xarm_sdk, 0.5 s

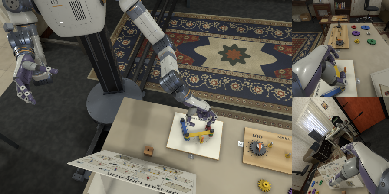R 553 -35 431, 54 81 -21, 82 -57 -7, 96, tips 15 -12 123, 21 106 124, 4 106 125, -13 107 122, -28 104 102. L 632 489 145, 56 -3 -83, -5 -100 0, 30, tips 16 -16 107, 16 -78 108, 7 -44 74, -10 -41 65, -21 -39 58. Base. Camera 1022 315 949, -58 -3 -82, 9 99 -10
right.set_servo_cartesian([553.0, -35.1, 431.3, -162.3, -77.2, 38.0])
right.set_gripper_position(850)
right.move_thumb(14.9, -12.0, 123.1)
right.move_index(21.1, 105.6, 124.2)
right.move_middle(3.9, 106.3, 125.3)
right.move_ring(-12.5, 106.7, 121.6)
right.move_little(-28.2, 104.4, 102.2)
left.set_servo_cartesian([632.3, 489.2, 144.5, 179.9, -34.1, -2.6])
left.set_gripper_position(262)
left.move_thumb(15.9, -16.1, 106.9)
left.move_index(16.3, -77.7, 107.6)
left.move_middle(6.5, -43.5, 73.8)
left.move_ring(-10.0, -40.9, 64.6)
left.move_little(-21.4, -39.0, 58.0)
base.move(0.0, 0.0, 0.0)

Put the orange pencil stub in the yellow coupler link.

right.set_servo_cartesian([553.1, -35.1, 431.3, -162.3, -77.1, 37.9])
left.set_servo_cartesian([610.7, 479.1, 151.9, 179.8, -34.0, -2.6])
left.set_gripper_position(260)
left.move_thumb(15.8, -16.4, 107.2)
left.move_middle(6.5, -43.5, 73.9)
left.move_ring(-10.1, -39.9, 65.9)
left.move_little(-21.4, -39.2, 59.2)
